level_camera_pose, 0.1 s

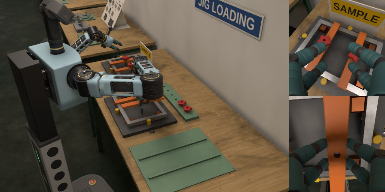R -45 861 1311, 0 100 -1, 32 -1 -95, 24, tips 19 -20 130, 19 20 131, -19 20 131, -19 -20 131. L -213 760 1818, 53 65 55, 72 0 -69, 31, tips 19 24 131, 19 -24 131, -19 -24 131, -19 27 131. Base. Camera 966, -2 54 84, 100 4 0
R489715578500600499532499405024t500500500i500500500m500500500r500500500 L447690704553565555572500431031t500500500i500500500m500500500r500500500 B500500500

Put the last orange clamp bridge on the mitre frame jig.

R487719580499600500536501407009t500518492i500468484m500467483r500531484 Li500499500r500500501
